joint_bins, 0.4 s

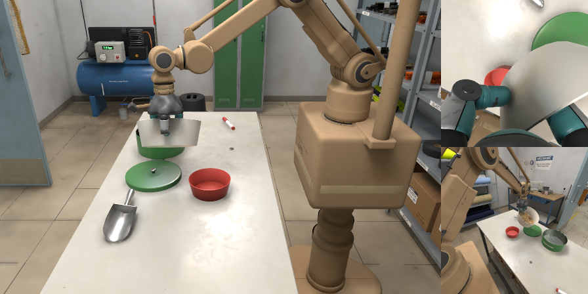R joints -18 46 122 6 89 105, 647 222 226, -1 10 -99, 6 -99 -10, 1, tips 0 -16 107, 8 4 109, -7 4 109. Torso joints 251. Camera 474 1197 663, 1 -89 -45, -100 -1 0

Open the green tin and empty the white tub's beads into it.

171 137 111 178 130 89 0 128 128 128 128 128 128 128 128 128 128
